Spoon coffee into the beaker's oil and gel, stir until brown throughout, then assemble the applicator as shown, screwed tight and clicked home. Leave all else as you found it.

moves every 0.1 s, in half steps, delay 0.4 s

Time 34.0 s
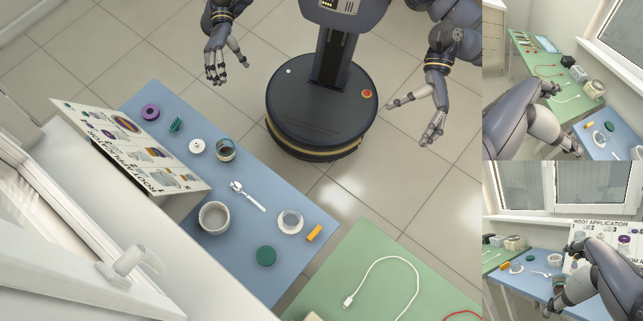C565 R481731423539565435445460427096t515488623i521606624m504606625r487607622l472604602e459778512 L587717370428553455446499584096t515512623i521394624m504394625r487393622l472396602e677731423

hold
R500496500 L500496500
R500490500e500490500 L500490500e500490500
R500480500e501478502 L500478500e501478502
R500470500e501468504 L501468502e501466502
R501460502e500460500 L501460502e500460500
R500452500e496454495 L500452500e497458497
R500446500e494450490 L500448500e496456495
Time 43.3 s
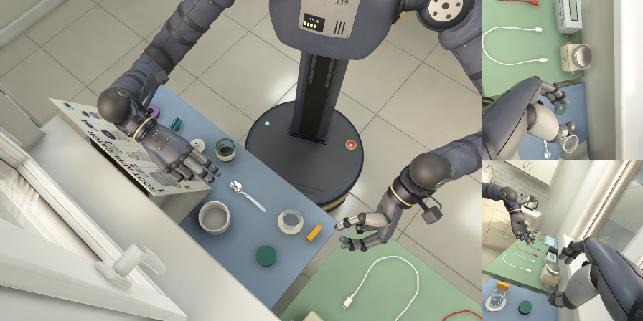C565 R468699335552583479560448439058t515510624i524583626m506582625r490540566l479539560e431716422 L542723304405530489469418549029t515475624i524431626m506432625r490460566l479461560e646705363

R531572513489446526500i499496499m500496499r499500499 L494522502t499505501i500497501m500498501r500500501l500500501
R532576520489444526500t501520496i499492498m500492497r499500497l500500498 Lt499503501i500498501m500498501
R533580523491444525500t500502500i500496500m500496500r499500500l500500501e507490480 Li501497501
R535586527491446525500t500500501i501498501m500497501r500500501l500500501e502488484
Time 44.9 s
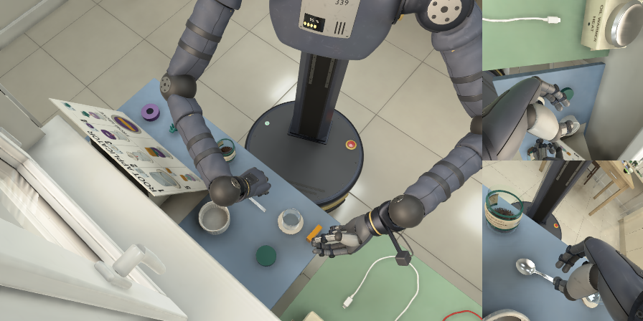C565 R490774349495600493567509574018t515531624i523565625m506565625r490540566l479539559e447717402 L532748305401511497489403522024t515473625i524434625m506434625r490460566l478461560e637718367

hold
R500500500
R501504502
R501508502
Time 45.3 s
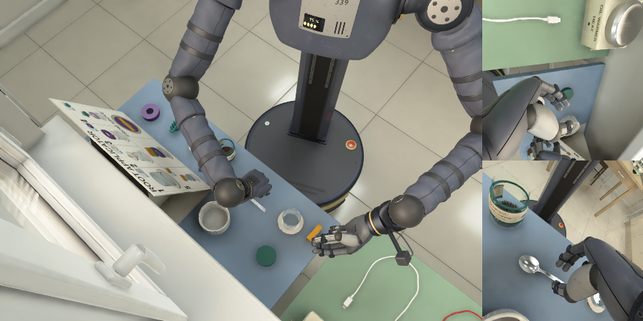C565 R490777349493599492565511575024t515527624i524566625m506566626r490540566l479539560e447718402 L532748305401511497489403522024t515473625i524434625m506434625r490460566l478461560e637718367

R501510502
R500512500
R500512500
R503510501
R503510501
R501510502
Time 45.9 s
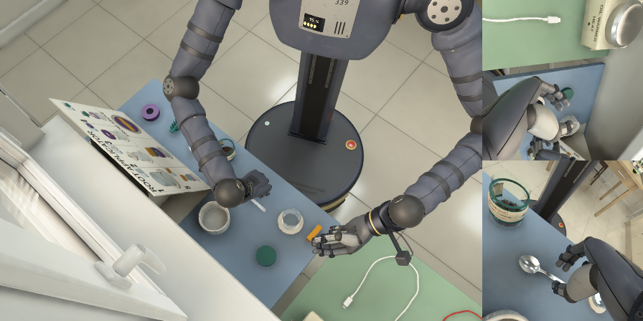C565 R490778350493599492565511575024t515527624i524566625m506566626r490540566l479539560e448718402 L532748305401511497489403522024t515473625i524434625m506434625r490460566l478461560e637718367

R498510501
R498510501
R500510500
R500510500
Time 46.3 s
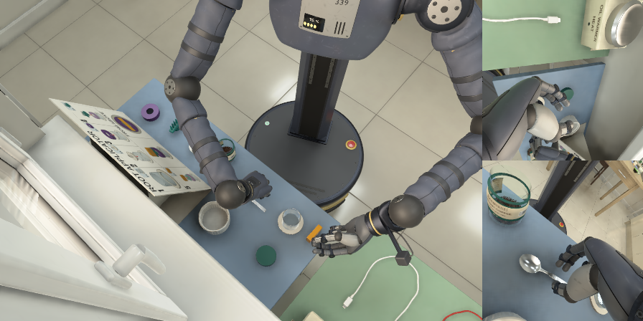C565 R491780350493599492565511575024t515527624i524566625m506566626r490540566l479539560e448719402 L532748305401511497489403522024t515473625i524434625m506434625r490460566l478461560e637718367

R500510500
R500510500
R500500500
hold
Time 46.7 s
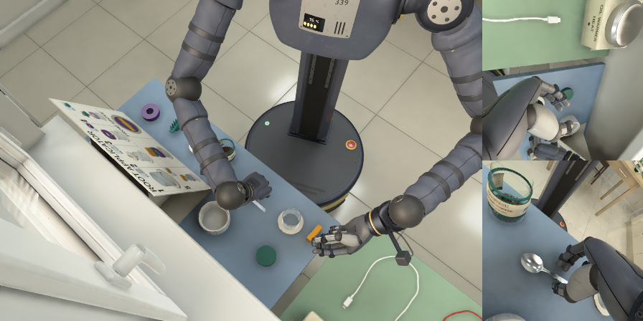C565 R490783350493599492565511575024t515527624i524566625m506566626r490540566l479539560e449720402 L532748305401511497489403522024t515473625i524434625m506434625r490460566l478461560e637718367

hold
hold
hold
hold
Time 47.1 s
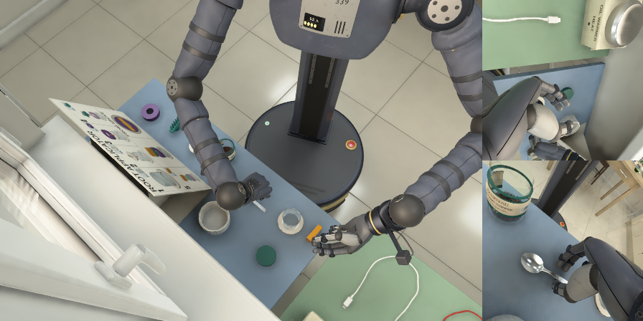C565 R491783350493599492565510575023t515527624i523565625m506566625r490540566l479539560e449720402 L532748305401511497489403523024t515473625i524434625m506434625r490460566l478461560e637718367

R499500498t500505500i500495500m500494500
hold
Rt500505500i500495500m500494500
Rt500504500i500495500m500494499
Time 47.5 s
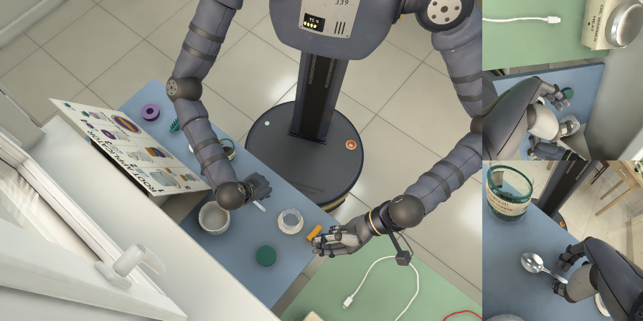C565 R491783350493599492565511575024t515527624i524566625m506566626r490540566l479539560e449720402 L532748305401511497489403522024t515473625i524434625m506434625r490460566l478461560e637718367

Rt500503500i500495500m500494500
Rt500504500i500495500m500495500
Rt500504500i500495500m500495500
Rt500499500i500495500m500500499
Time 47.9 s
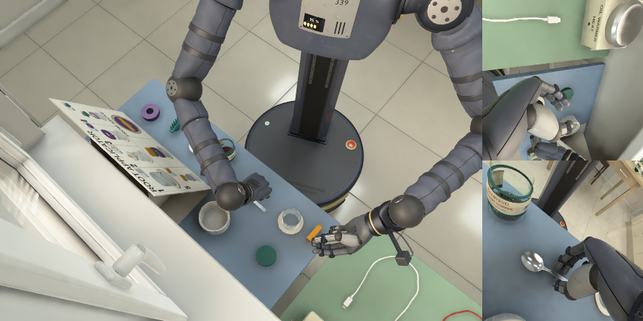C565 R490783350493599492565511575013t515532624i524561625m506560626r490540566l479539560e449720402 L532748305401511497489403522024t515473625i524434625m506434625r490460566l478461560e637718367

Rt500501500i500496500m500498499
Rt500506498i499499499m500497498r500500499l500500499
Rr500500497l500500498
Rt501507498i500499499m500497499l501500497
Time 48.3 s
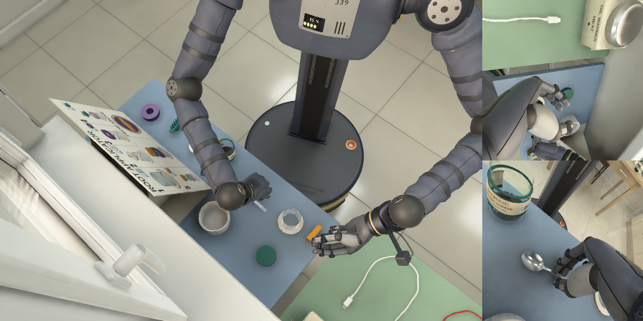C565 R491783350493599492565511575005t515535625i524555626m506555626r490540566l479539560e449720402 L532748305401511497489403522024t515473625i524434625m506434625r490460566l478461560e637718367

Ri500498499r500500497
Ri500497499r500501498l501501498
Rt500505499r500501498
hold
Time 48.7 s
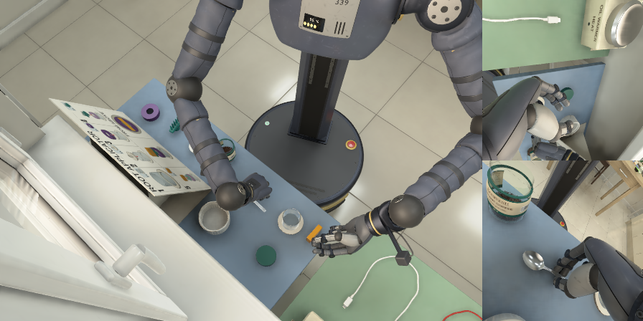C565 R490783350493599492565511575005t515535624i523555625m506554625r490540564l478539558e449720402 L532748305401511497489403522024t515473625i524434625m506434625r490460566l478461560e637718367

hold
R500482500
R502462499500502500500
R507450491497510497500
R515448479493520492500
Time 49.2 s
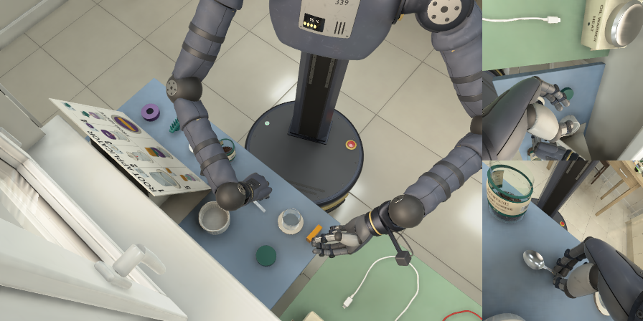C565 R490783350493599492565511575005t515535624i524555625m506554625r490541562l479540556e449720402 L532748305401511497489403522024t515473625i524434625m506434625r490460566l478461560e637718367

R529446460487530490500
R539444448486538486500
R547446440484540487500
R548448437484538487500
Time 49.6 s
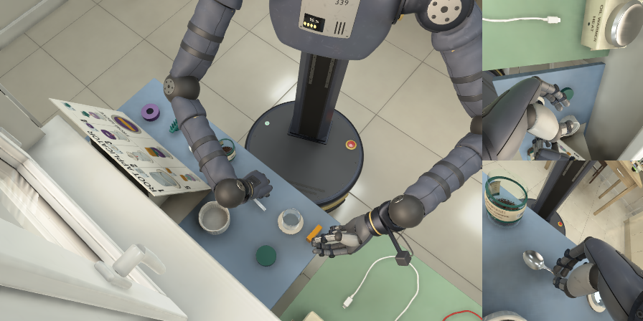C565 R491777349494599491567511573004t515535625i524555625m506554625r490541561l479540556e448719402 L532748305401511497489403522024t515473625i524434625m506434625r490460566l478461560e637718367

R548450437483538485500
R547452436483538485500
R549456435481540486500
R548462437481540486500
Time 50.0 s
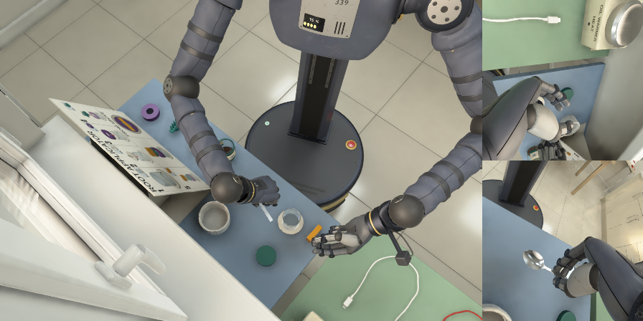C565 R499765338499598482585511552004t515535625i524555625m506554625r490541561l479540556e448718401 L532748305401511497489403522024t515473625i524434625m506434625r490460566l478461560e637718367

R539478452484536487500
R526492468487530490500
R511500485493516494500
hold
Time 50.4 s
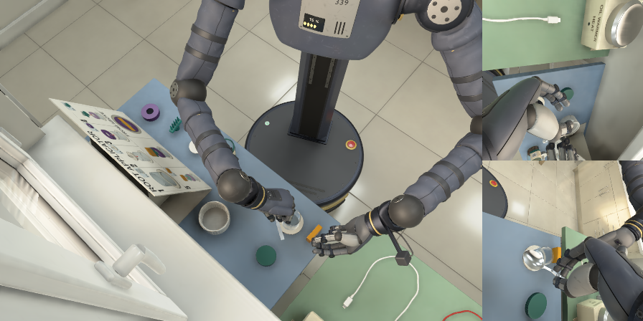C565 R508756325502596472596507528004t515535625i524555625m506554625r490541561l479540556e453719398 L532748305401511497489403522024t515473625i524434625m506434625r490460566l478461560e637718367

R500502500498500501500
R501502502498500501500
hold
L496500500
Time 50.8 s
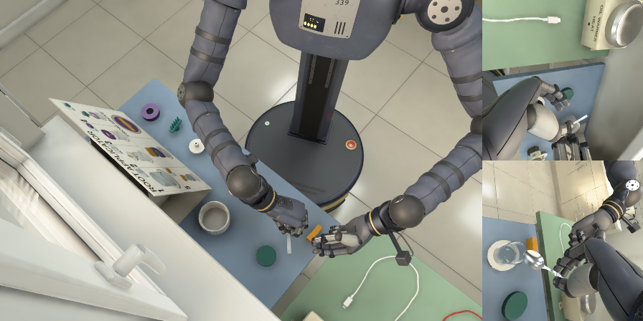C565 R515751315501592462600500503004t515535625i524554625m506554625r490541561l479540556e457721399 L532748305401511497489403522024t515473625i524434625m506434625r490460566l478461560e637718367

L473502496503504501500
L449506492505506502500
L443506493505506502500
L449506497504504500500
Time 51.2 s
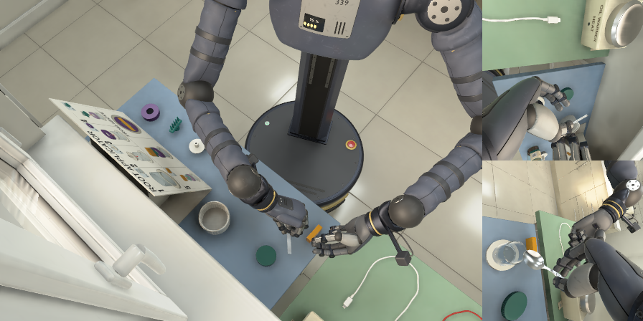C565 R516752315501592461600500503004t515535625i524554625m506554625r490541561l479540556e457722399 L532748305401511497489403522024t515473625i524434625m506434625r490460566l478461560e637718367

L459504499
L468502500
L480500499
hold
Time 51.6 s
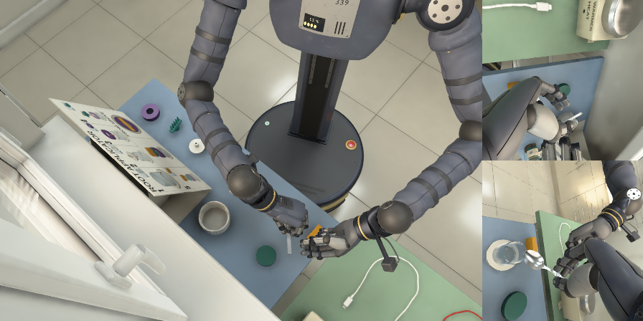C565 R516752315501592461600500503004t515535625i524554625m506554625r490541561l479540556e457722399 L525749304400509500491403520024t515473625i524434625m506434625r490460566l478461560e629720363

hold
Ri499499500m500496499l500500499
Lt500494500i500505500m500505500
hold
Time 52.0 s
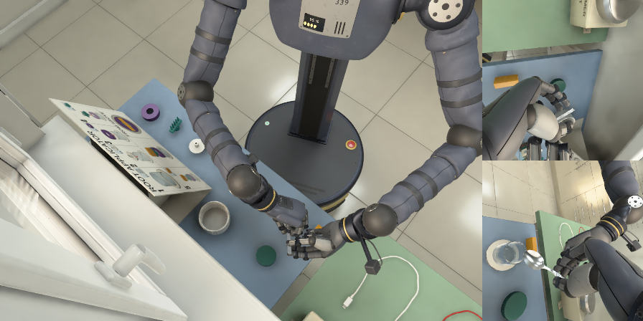C565 R515752315501592461600500503004t515535625i524554625m506554625r490541561l479540556e457722399 L517750304400509502491402519024t515473625i524434625m506434625r490460566l478461560e623721361

Lt500494500i500506500m500505500
Lt500495500i500506500m500506500
Lt500495500i500506500
Lt500495500i500506500m500506500
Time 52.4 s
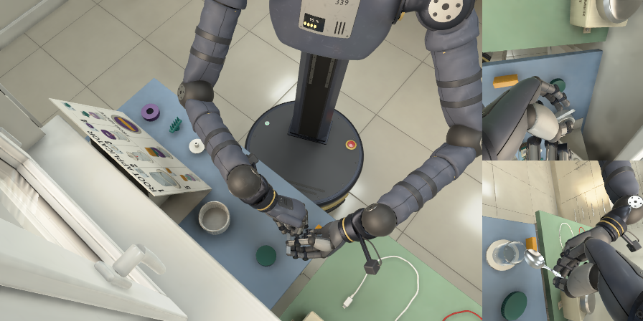C565 R516752315501592461600500503005t515535625i524555626m507554626r490541561l479540555e457722399 L516750304400509502491402519023t515472625i524435626m506435626r490460566l478461560e623721361

Lt500495500i500506500m500506500
Lt500495500i500506500m500506500
Lt500495500
Lt501495498i499503498m500502498l500500499
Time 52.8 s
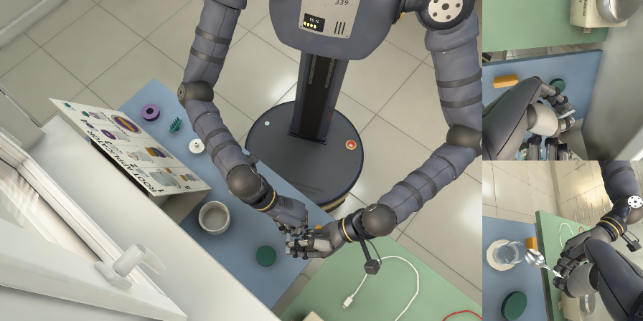C565 R515752315501592461600500503005t515535625i523555626m507554626r490541561l479540555e457722399 L516750304400509502491402519008t515465625i524442626m506442626r490460566l478461560e623721361

Lt501489495i498504497m500505496r500500497l501500497
Lt502485493i498505496m500507495
Li498506497r500500497
Lr500500497l501499497
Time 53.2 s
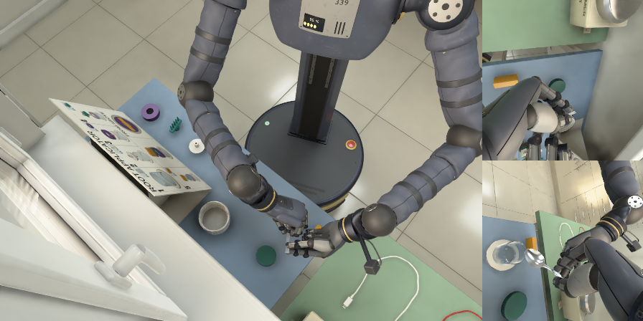C565 R515752315501592461600500503005t515535625i523555626m507553626r490541561l479540555e457722399 L516750304400509502491402519000t515461625i525448626m506447627r490460566l478461560e623721361

Lt502487496i498507498
Rt500504499i500498499m499497498 Lr500500497
Rt500501500i500499500m500499500 Lr500500497l500500498
Rt500499500i500501500m500501500
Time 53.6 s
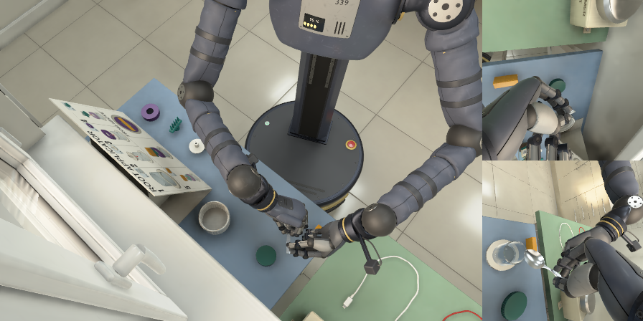C565 R516752315501592461600500503005t515535625i523555626m507554626r490541561l479540555e457722399 L516750304400509502491402519000t515459624i524448625m507447625r490460563l479461557e623721361

Rt500498500i500503500m500502500 Lr500499497l500500498
Rt500497500i500504500m500504500
Rt500496500i500505500m500505500
Rt500494500i500508500m500510500r500500502l500500502 Lr500499499l500499499
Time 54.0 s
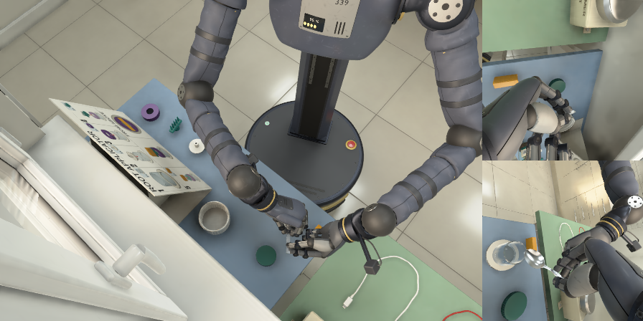C565 R516752315501592461600500503005t515535625i524555626m506554626r490541561l479540555e457722399 L516750304400509501491402519000t515459624i524448625m507447625r490460560l479460554e623721361

Rt500496500l500499502
Rt500498500l500499504
Rr500500502 Li499506498r499499499l500499499
Rr500500502
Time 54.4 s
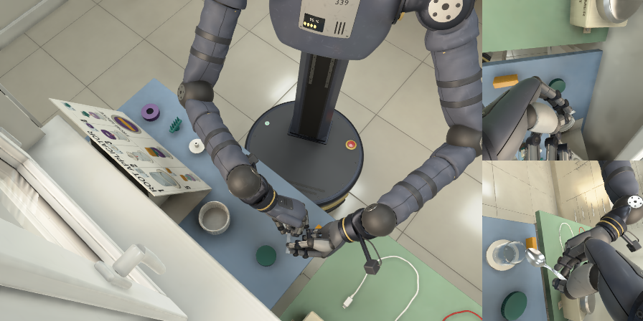C565 R515752315501592461600500503012t515531625i523559626m507557626r490541561l479540555e457722399 L516750304400509501491402519000t515459624i524448625m507447625r490459557l479460552e623721361

Rr500500502
hold
Rr500500501
hold
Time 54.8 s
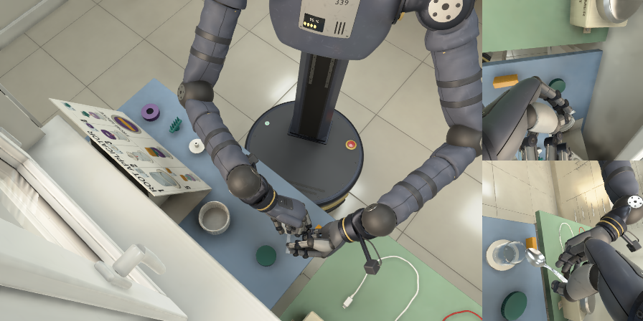C565 R515752315501592461600500503023t515528625i523565626m506566626r490541563l478539558e457722399 L516750304400509502491402519000t515459624i524448625m507447625r490459557l478459551e623721361

hold
R500474511t500497500i500503500m500503500 L499478498496502501500
R497444520502502499500 L497452497490506502500
R492414523508508493500t500493500i500507500m500507500 L496424495483512500500
R484398524516516485500t500498500i500502500m500502500 L494408491478514500500
R470404534525524477500t500491500i500509500m500509500 L493402488477516501500
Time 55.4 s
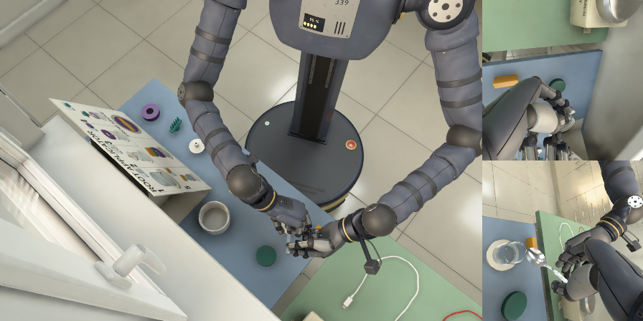C565 R515752315501592461600500503023t515528625i523566626m506566626r490541566l478539559e457722399 L516750304400509502491402519000t515459624i524448626m507447625r490458556l478458551e623721361

R456428546534530471500t500498499i500502499m500502499 L493408488477518501500e500464468
R445458557537534468500t500491499i500509499m500509499 L492432490479516502500
R442484564537536468500t500499500i500501500m500501500 L493462494484512502500
R439506568539536467500t500491500i500509500m500509500 L497484497490508502500
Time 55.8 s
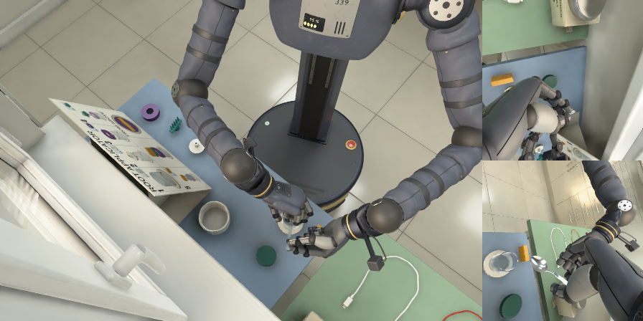C565 R514735320504594466600494497034t515523625i524571626m506571626r490541566l478539559e453719398 L516735303401509508494405530000t515459624i524448626m507447625r490458556l478458551e624717358

R435520569538534465500t500496500i500503500m500503500
R433532570536534466500t500489500i500511500m500511500 L500500500
R434540572537536468500t500497500i500502500m500502500
R435548574539536467500t500491500i500509500m500509500
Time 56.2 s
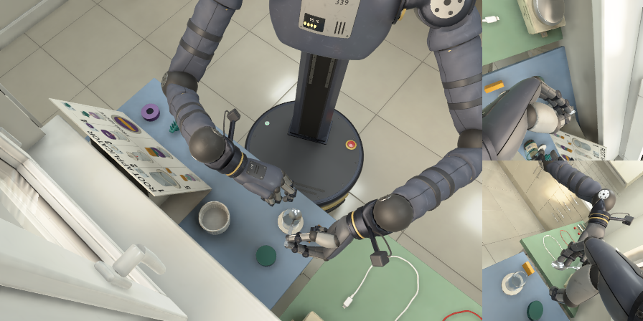C565 R504725333520597487592476469047t515516624i524578625m507578625r490541566l478539559e445721407 L514721301402510517499411545000t515459624i524448626m507447625r490458556l478458551e623712353

R435554574539534467500t500497500i500503500m500503500
R435560574537534468500t500489500i500511500m500511500
R436564571537536468500t500497500i500503500m500503500e511506612
R438566570537536468500t500492500i500507500m500508500
